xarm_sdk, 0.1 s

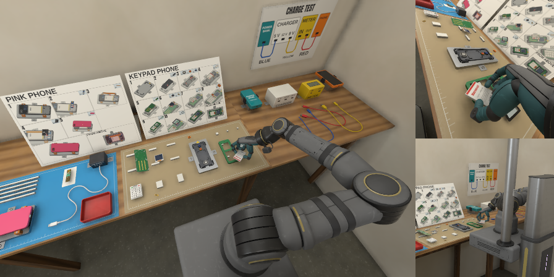R 371 -136 38, -20 29 -94, 83 56 -1, 18, tips 14 18 91, 14 59 92, 6 37 53. Base. Camera 10 133 692, 59 -21 -78, -33 -94 0
arm.set_servo_cartesian([371.2, -135.8, 38.0, -179.5, -20.7, 123.9])
arm.set_gripper_position(189)
arm.move_thumb(14.2, 17.9, 90.9)
arm.move_index(14.3, 59.4, 91.9)
arm.move_middle(5.6, 37.4, 53.3)
base.move(0.0, 0.0, 0.0)

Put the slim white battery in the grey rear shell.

arm.set_servo_cartesian([378.1, -121.5, 37.8, -180.0, -21.0, 111.1])
arm.set_gripper_position(35)
arm.move_thumb(14.0, 24.2, 88.3)
arm.move_index(15.3, 52.1, 89.1)
arm.move_middle(5.6, 37.5, 53.3)
